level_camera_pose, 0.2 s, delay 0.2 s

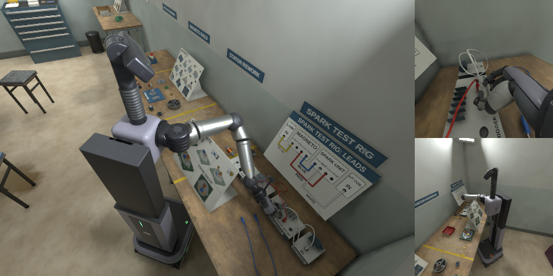R 371 897 375, 81 59 -3, -3 -1 -100, 3, tips 14 27 90, 16 48 92, 5 38 52, -9 36 47. Base. Camera 986, 2 73 68, 100 -3 0
R593724344581559497497499400003t500500500i500500500m500500500r500500500 B500500500

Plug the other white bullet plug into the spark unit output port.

R594727347581559497497499400000t501507498i501493496
